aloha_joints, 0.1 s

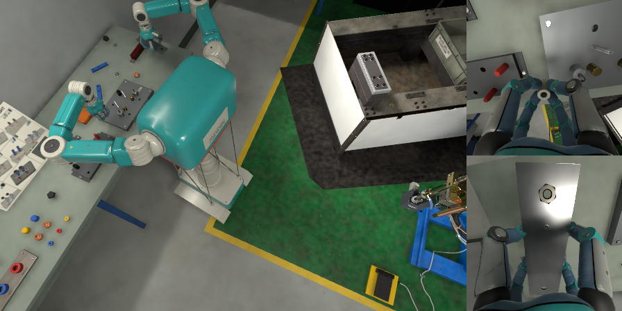R joints 78 64 -69 94 94 -90 2, 496 -300 139, -1 0 -100, 72 70 -1, 53, tips 0 -35 123, 34 0 122, 0 32 123, -31 0 122. L joints 78 52 -68 105 -90 90 21, 445 181 120, -1 -1 -100, 68 -74 0, 13, tips 0 13 123, 14 0 123, 0 -13 122, -12 0 122. Torso joints 453. Base. Camera -504 458 1298, 21 -33 -92, -85 -52 -1
[1.362, 0.906, -1.189, 1.831, -1.568, 1.574, 0.368, 0.10, 0.000, 0.013, 0.123, 0.014, 0.000, 0.123, 0.000, -0.013, 0.122, -0.012, 0.000, 0.122, 1.364, 1.111, -1.211, 1.633, 1.642, -1.563, 0.032, 0.42, 0.000, -0.035, 0.123, 0.034, 0.000, 0.122, 0.000, 0.032, 0.123, -0.031, 0.000, 0.122, 0.453, 0.000, 0.000, 0.000]

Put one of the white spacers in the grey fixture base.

[1.423, 0.725, -1.210, 1.662, -1.593, 1.582, 0.339, 0.00, 0.000, 0.004, 0.117, -0.001, 0.001, 0.114, 0.000, -0.002, 0.116, 0.003, 0.001, 0.114, 1.365, 1.112, -1.210, 1.633, 1.644, -1.564, 0.032, 0.30, 0.000, -0.029, 0.121, 0.028, -0.003, 0.121, 0.003, 0.029, 0.122, -0.030, -0.003, 0.122, 0.453, 0.000, 0.000, 0.000]
